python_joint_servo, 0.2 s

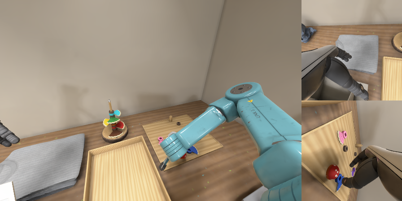R joints 112 60 -133 134 35 -105 88, 401 -405 65, -21 -61 -76, 94 -34 2, 23, tips 15 20 124, 15 74 125, 6 43 74. L joints 95 20 -47 76 64 -115 76, 586 131 284, -31 -40 -86, -79 -40 47, 96, tips 15 12 123, 21 -106 124, 4 -106 125. Torso joints 229. Base. Head -36 28. Camera 175 -53 531, 72 -51 -47, -58 -81 0
right.servo_j([1.953, 1.047, -2.319, 2.342, 0.607, -1.825, 1.539])
right.gripper.move(0.023)
right.move_thumb(0.015, 0.020, 0.124)
right.move_index(0.015, 0.074, 0.125)
right.move_middle(0.006, 0.043, 0.074)
left.servo_j([1.662, 0.354, -0.815, 1.321, 1.113, -2.009, 1.334])
left.gripper.move(0.096)
left.move_thumb(0.015, 0.012, 0.123)
left.move_index(0.021, -0.106, 0.124)
left.move_middle(0.004, -0.106, 0.125)
torso.move(0.229)
base.move(0.000, 0.000, 0.000)
head.move(-0.621, 0.492)

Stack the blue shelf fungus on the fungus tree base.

right.servo_j([1.902, 1.102, -2.296, 2.338, 0.543, -1.813, 1.505])
right.move_thumb(0.015, 0.021, 0.124)
right.move_index(0.015, 0.073, 0.125)
right.move_middle(0.006, 0.044, 0.074)
left.servo_j([1.668, 0.353, -0.813, 1.322, 1.115, -2.013, 1.336])
torso.move(0.227)
